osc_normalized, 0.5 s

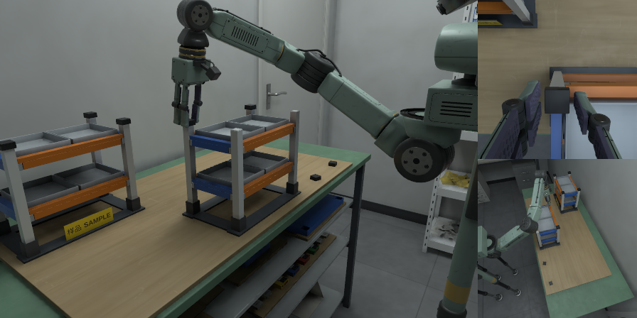R 736 286 289, 16 0 -99, -1 -100 0, 37. Base. Camera 109 910 461, 57 -76 -31, -80 -60 -1

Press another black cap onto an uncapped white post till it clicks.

[-0.003, -0.013, 0.130, 0.000, 0.000, 0.000, 0.31, 0.000, 0.000, 0.000]
